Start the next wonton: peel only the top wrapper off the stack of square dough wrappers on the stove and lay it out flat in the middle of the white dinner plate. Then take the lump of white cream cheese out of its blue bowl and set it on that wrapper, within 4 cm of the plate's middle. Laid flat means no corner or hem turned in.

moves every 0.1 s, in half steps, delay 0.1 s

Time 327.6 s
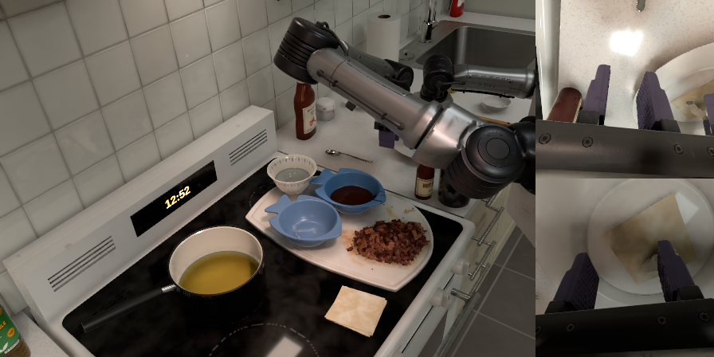C535 R596679548499598521600500504062e675642517 L564671520500600500550500587030e511585472

R495500497498474499500
R493500495496468499500
R493500495496468499500
R493500495497468501500
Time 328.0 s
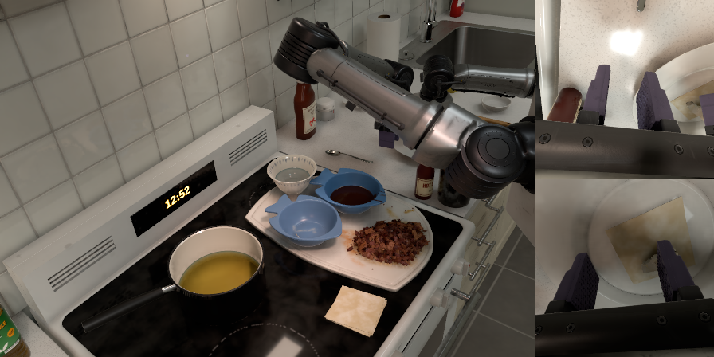C535 R595679547496598518598500522062e675641517 L564671520500600500550500587030e511585472

R493500495497470501500
R497500498498480499500
R498500499
hold
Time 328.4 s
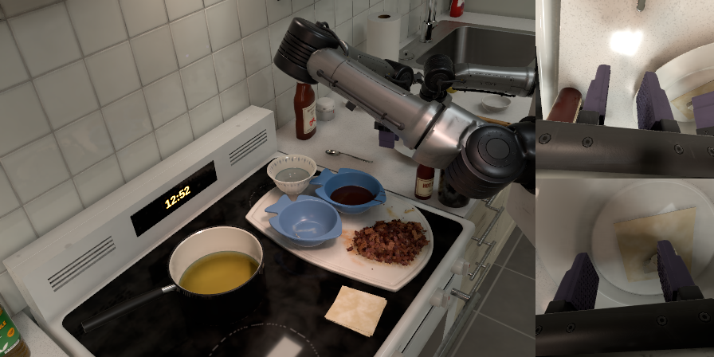C535 R594679547494599516592500539062e675641517 L564671520500600500550500587030e511585472

hold
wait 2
R500502500
hold
hold
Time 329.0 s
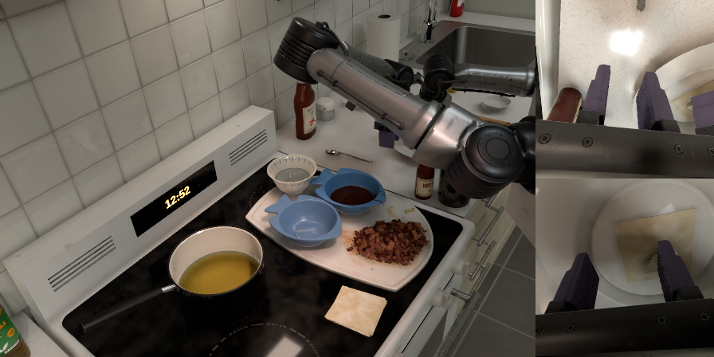C535 R594679547494599516592500538062e675641517 L564671520500600500550500587030e511585472

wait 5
R500502500
R500504500
hold
hold
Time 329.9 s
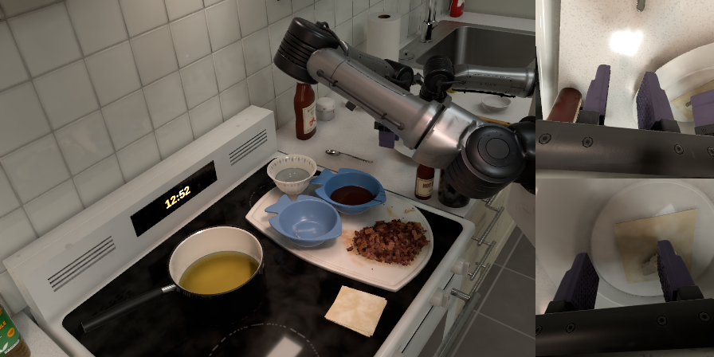C535 R594680547494599516592499538062e675641517 L564671520500600500550500587030e511585472

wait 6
R498502499
R496502502
R495502504
R494502505
R492502504
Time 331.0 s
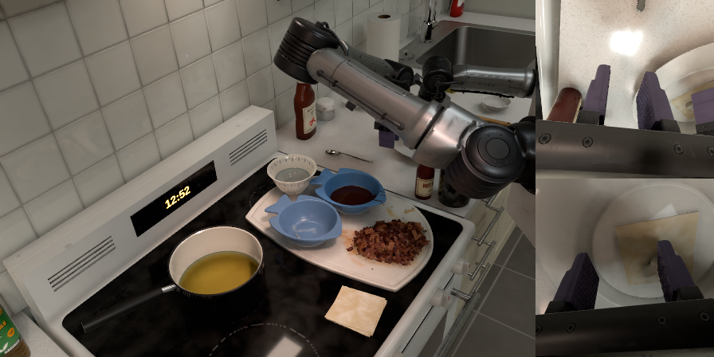C535 R593680547494599516592499538062e674641517 L564671520500600500550500587030e511585472

R492502504
R494502505
R495502504
hold
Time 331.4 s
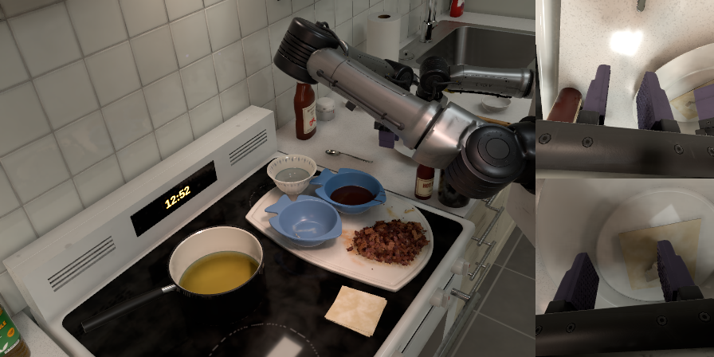C535 R592680548494599516592499538062e672641516 L564671520500600500550500587030e511585472

hold
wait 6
R500502500
R500504500
R500506500
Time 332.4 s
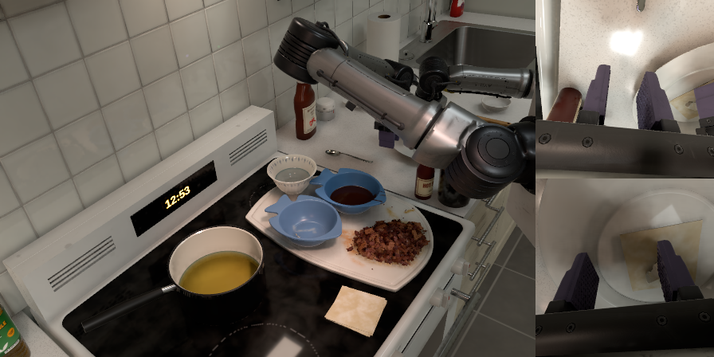C535 R592681548494599516592500538062e672641516 L564671520500600500550500587030e511585472

hold
R500502500
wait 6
R497502501500496500500
R496504499500486500500
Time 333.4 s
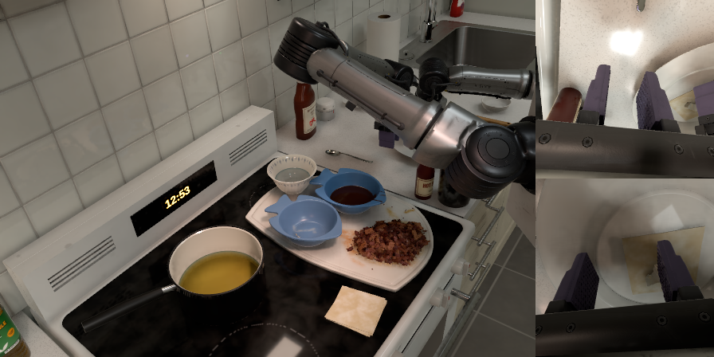C535 R592681548494599516592499539062e672641516 L564671520500600500550500587030e511585472

R492506497500478500500
R492508497500476500500
R494508498499476502500
R496508499499478502500
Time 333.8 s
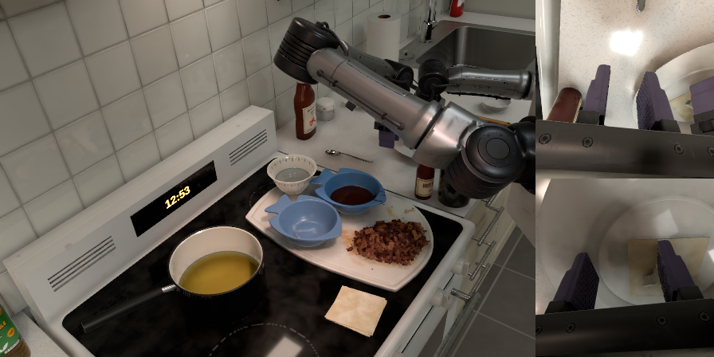C535 R590683548492599515586500552062e672642516 L564671520500600500550500587030e511585472

R496508499500482500500
R496508499500486500500
R496506499500492500500
hold
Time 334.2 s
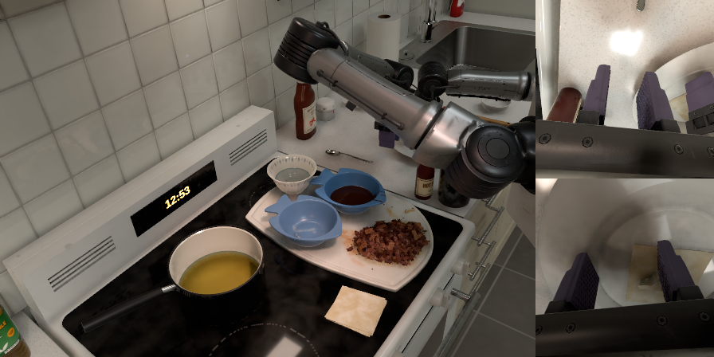C535 R589684548489599513579500562062e672642516 L564671520500600500550500587030e511585472

hold
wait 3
R500502500
R499504502
R498508503
